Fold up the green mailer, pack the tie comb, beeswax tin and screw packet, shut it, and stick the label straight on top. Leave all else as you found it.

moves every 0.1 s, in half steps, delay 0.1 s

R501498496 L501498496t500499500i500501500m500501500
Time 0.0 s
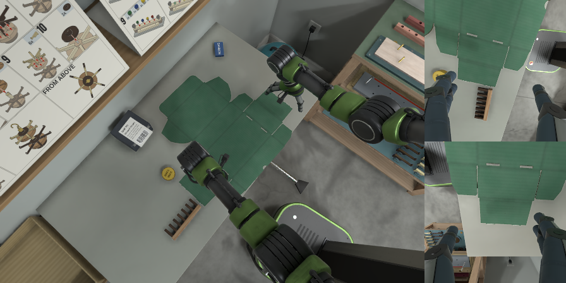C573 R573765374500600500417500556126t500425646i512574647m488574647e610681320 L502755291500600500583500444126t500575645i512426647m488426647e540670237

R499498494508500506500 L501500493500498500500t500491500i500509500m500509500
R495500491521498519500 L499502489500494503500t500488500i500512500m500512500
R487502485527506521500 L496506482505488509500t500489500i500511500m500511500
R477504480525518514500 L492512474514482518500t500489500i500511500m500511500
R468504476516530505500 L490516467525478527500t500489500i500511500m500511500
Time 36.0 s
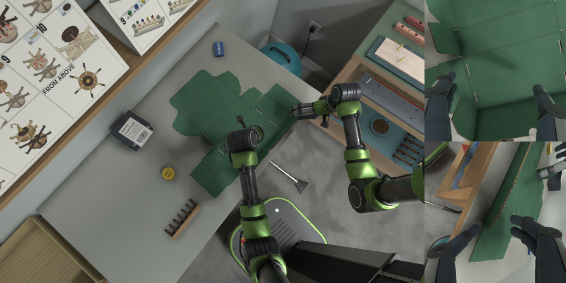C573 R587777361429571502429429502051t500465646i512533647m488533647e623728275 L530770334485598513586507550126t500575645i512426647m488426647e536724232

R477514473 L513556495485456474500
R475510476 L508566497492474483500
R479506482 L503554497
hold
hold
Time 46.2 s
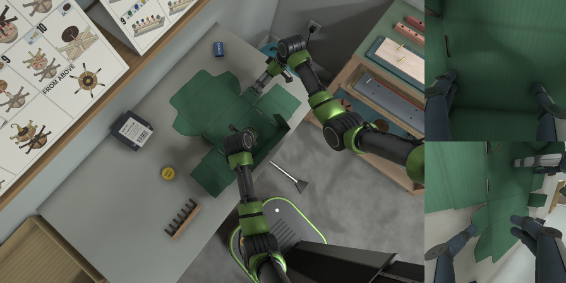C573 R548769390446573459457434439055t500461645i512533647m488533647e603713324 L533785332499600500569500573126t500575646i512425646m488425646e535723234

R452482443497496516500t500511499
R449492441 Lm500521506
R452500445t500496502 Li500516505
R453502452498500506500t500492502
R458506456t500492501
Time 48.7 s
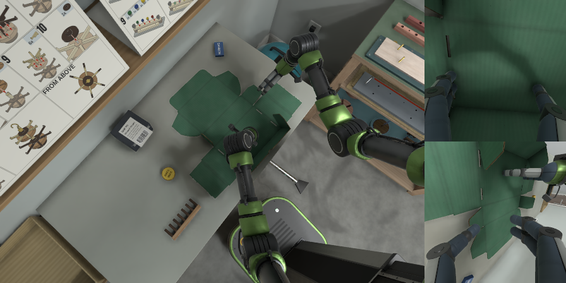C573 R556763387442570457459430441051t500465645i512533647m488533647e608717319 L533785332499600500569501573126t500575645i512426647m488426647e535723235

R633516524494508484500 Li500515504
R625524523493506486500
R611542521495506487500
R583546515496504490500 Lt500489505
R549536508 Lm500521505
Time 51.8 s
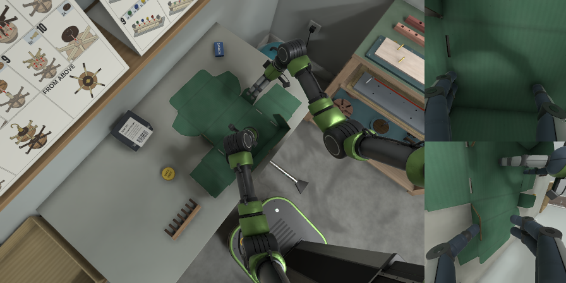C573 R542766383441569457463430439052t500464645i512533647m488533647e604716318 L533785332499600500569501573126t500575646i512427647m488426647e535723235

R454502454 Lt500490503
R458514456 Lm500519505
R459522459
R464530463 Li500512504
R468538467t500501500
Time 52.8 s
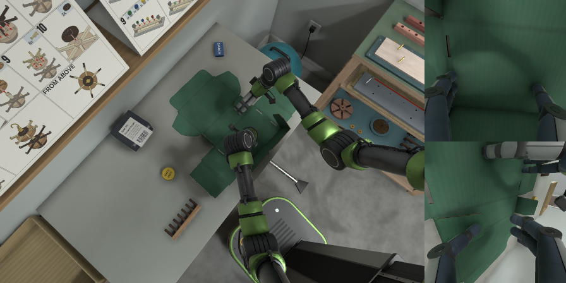C573 R530774370441568457463430439050t500466645i512533647m488533647e602719310 L533785332499600500569501573126t500575645i512427647m488426647e535723235

R498510499t500499500 Li500511504
R513474514
R531440535
R552422557t500499500
R567424572t500499500 Lt500490504
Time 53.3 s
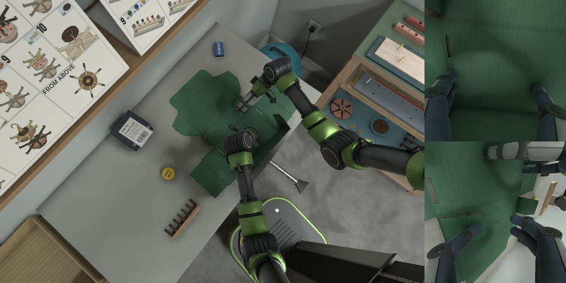C573 R532772372441568457463430439050t500466645i512533647m488533647e602719311 L533785332499600500569501573126t500575645i512427647m488426647e535723235

R584444579498502499500
R595462577497502497500
R610484564497504492500
R621500547496504490500 Li500510503
R629510533495506487500
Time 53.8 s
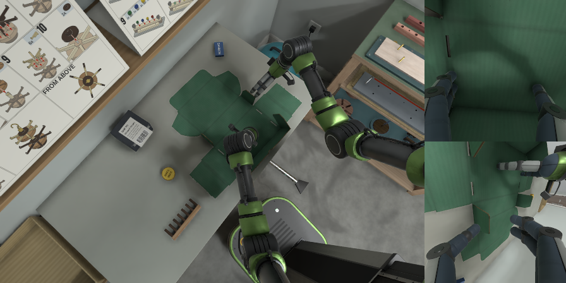C573 R549763385441569457461430440051t500465645i512533647m488533647e606717318 L533785332499600500569501573126t500575646i512426647m488426647e535723235

R632514526494508484500 Lm500518505
R633514524494508484500
R631518523494508484500
R617532521495506487500 Lm500517505
R597546517495504487500
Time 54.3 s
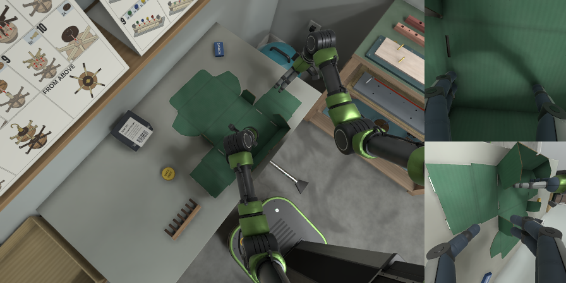C573 R574765391445572457452431445051t500465645i512533647m488533647e613717320 L533785332499600500569501573126t500575646i512426647m488426647e535723235

R564542512
R534528506498502495500
hold
hold
Li500510504
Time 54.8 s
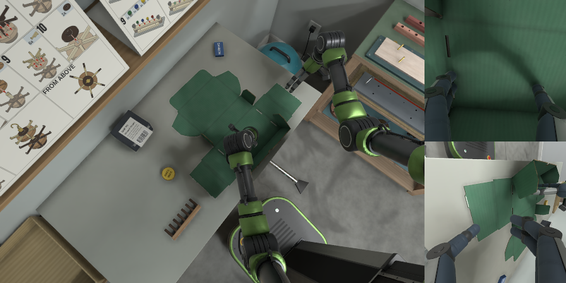C573 R584771392448574457448432447051t500465645i512533647m488533647e616716322 L533785332499600500569500573126t500575646i512426647m488426647e535723235

Lt500491504
R497506501
R498524499
R496544498 Lt500491503
R495550496
R493546495 Li500510503
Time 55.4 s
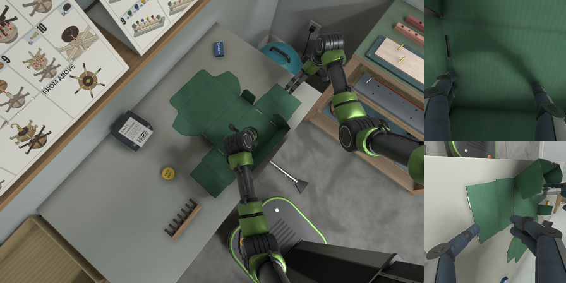C573 R584775392448574457448433447051t500465645i512533647m488533647e616716322 L533785332499600500569500573126t500575646i512426647m488426647e535723234

R493534495
R493524495 Lt500492503
R491514492
R488506488
R483502484
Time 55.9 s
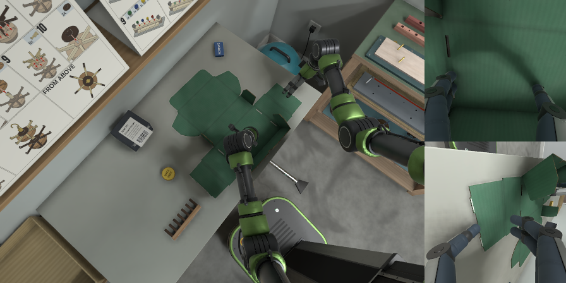C573 R583780391448574457448433447051t500466645i512533647m488533647e616716322 L533785332499600500569500573126t500575646i512426647m488426647e535723235

R480500481
R482498481
R483498484
R485494485
R487488486t500506501 Lm500518506
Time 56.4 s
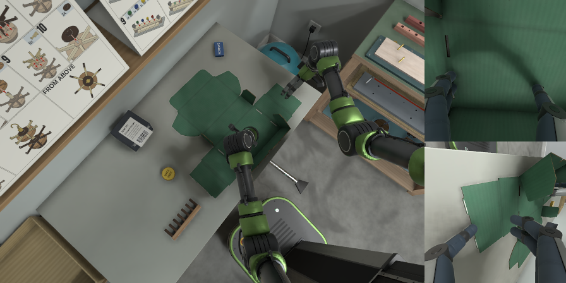C573 R582779389448575458447434446056t500460645i512533647m488533647e616718319 L533785332499600500569500573126t500574646i512426646m488426646e535723235

R487478486t500508501
R485470485t500511500 Lt500493503
R482462481t500515499
R477460477493498506500t500517499
R471460470491498507500t500520498 Lt500493502
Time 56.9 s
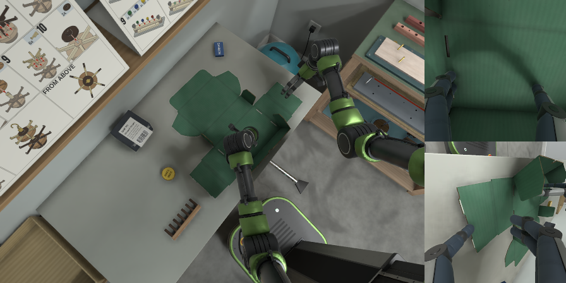C573 R581774388449575459447435446061t500455646i512533647m488533647e615719317 L533785332499600500569500573126t500574646i512426646m488425647e535723234

R468464467489498511500t500521498 Lt500494502
R481476479493500506500t500523497 Lm500519506
R498494499497500503500t500523497
R519520521495500502500t500518498 Lm500520505
R537542540493500506500
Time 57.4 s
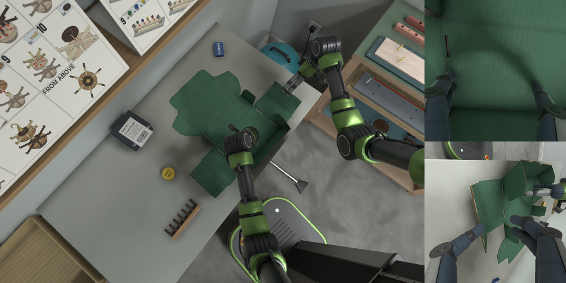C573 R579767386448575458448434446040t500476643i512533647m488533647e615719316 L533785332499600500569501573126t500575646i512426647m488426647e535723235

R537564542t500501501
R529576534497500503500t500490502 Lt500493503
R516564520500500500500t500486502 Lm500517505
R507540509 Li500508503
Rt500493501
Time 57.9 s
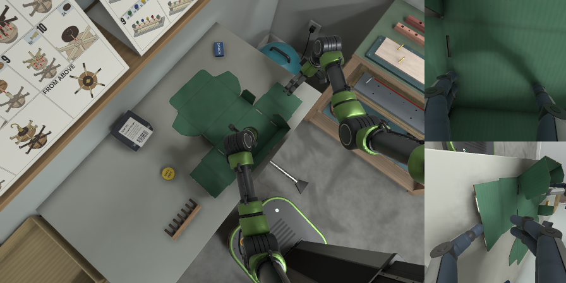C573 R584779392447572455450431448047t500469645i512533647m488533647e616716323 L533785332499600500569501573126t500576645i512427647m488427647e535723234

hold
Lt500493503
Li500508503
R496500498 Lm500517505
R489500491496500505500
R480498481492498509500 Lt500493503i500508503
R477490477492498508500
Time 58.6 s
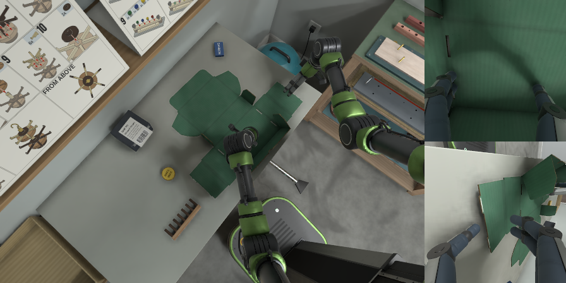C573 R584780392447572456449431448051t500465646i512533647m488533647e617716323 L533785332499600500569501573126t500575645i512426647m488426647e535723235

R476480479497500501500
R480466481
R482460481
R479478478503500497500 Li500507503
R473504476503500497500
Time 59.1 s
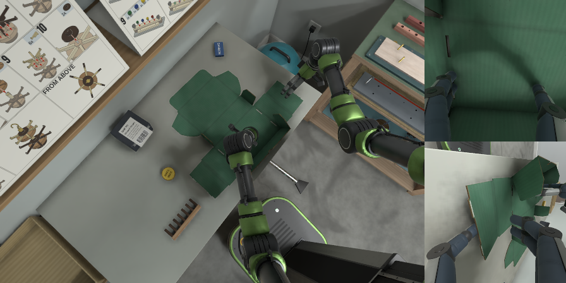C573 R580776388445570454451429450052t500464646i512533647m488533647e616717320 L533785332499600500569501573126t500575646i512426647m488426647e535723234

R462526462504500495500
R454528454505500493500
R459508459501500498500t500501500 Lm500517506
R468478467496500505500 Lt500493502
R473450471489500511500t500502499
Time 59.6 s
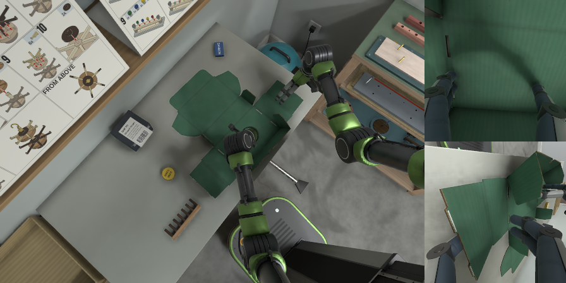C573 R574778382448573456449432448052t500464646i512533647m488533647e614720313 L533785332499600500569500573126t500575646i512426647m488426647e535723234

R469432470484498517500 Lm500517505
R464426463479498524500
R460430457472496530500
R456438451469496532500t500503500
R452448449468496534500 Lt500494503i500508502
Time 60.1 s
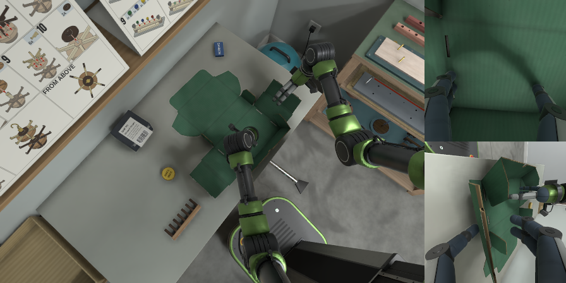C573 R568766375440562449457422454052t500464645i512533647m488533647e614721312 L533785332499600500569501573126t500575645i512426647m488426647e535723235

R447458445471498531500
R451470447476498525500
R481488479490500509500
R517506520505500493500
R544524549517502481500t500502500
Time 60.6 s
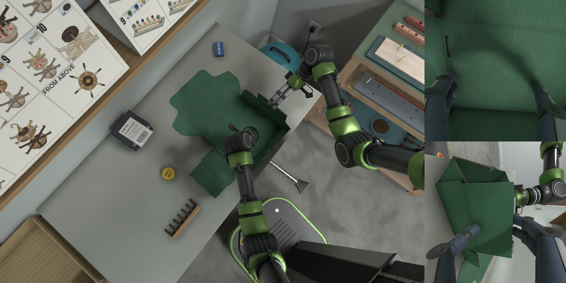C573 R560758366432542440473409468051t500465645i512533647m488534647e614721311 L533785332499600500569501573126t500575646i512427647m488426647e535723235

R555534560524502473500 Li500506503
R551542559529502469500t500500501
R545540552529502467500t500499501 Lm500516504
R531532535524502475500 Li500506502
R517518520t500499500
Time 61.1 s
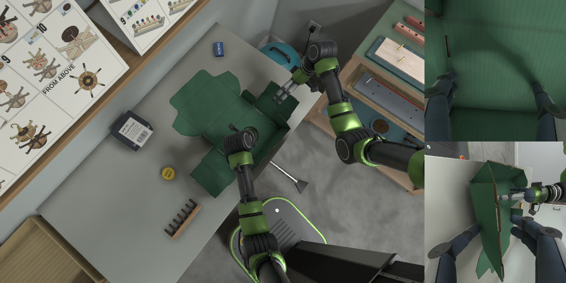C573 R569764376439559447459420456050t500466646i512533647m488534647e614720314 L533785332499600500569501573126t500575646i512427647m488426647e535723235

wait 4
Li500505502
hold
R498502499
R496502498 Lt500494502
hold
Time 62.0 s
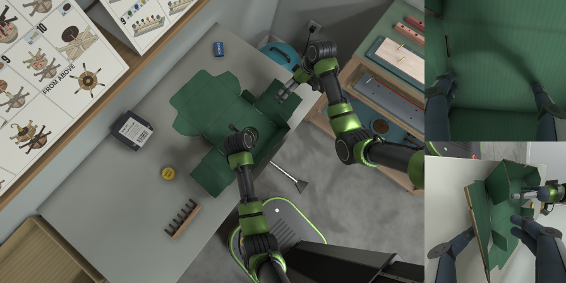C573 R571766378443566452454425452051t500465646i512533647m488534647e614720313 L533785332499600500569501573126t500575646i512426647m488426646e535723235

Lm500515505
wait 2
R472500525503500497500t500509500i500491500m500491500 Li500505502
R446498551505502493500t500513500i500488500m500488500
R419496572508502491500t500512500i500488500m500488500 Lt500495503
R408494578510502487500t500508497i500493498m500493498
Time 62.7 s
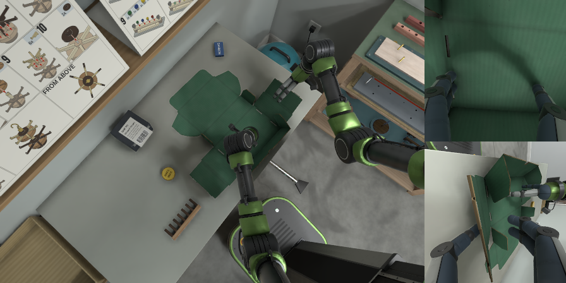C573 R568766380443567452453426451038t500472646i512527647m488527647e613719315 L533785332499600500569501573126t500575645i512426647m488426646e535723235

R408492569514500487500t500517494i500487496m500487496
R416492555518500484500t500520491i500485494m500485494 Lt500495502m500516506
R430492531523500482500t500513495i500490497m500490497
R445492511527500477500t500489505i500507503m500507503
R452492495532500475500 Li500505502
